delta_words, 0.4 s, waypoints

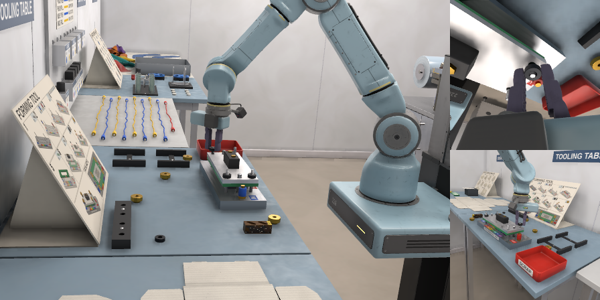R 2 394 1410, 0 100 0, -85 0 52, 19. Base. Camera 480, 2 27 96, 100 -7 0

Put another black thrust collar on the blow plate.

R left 1 down 11 near 1 tipaway 0 close 19 B500499500
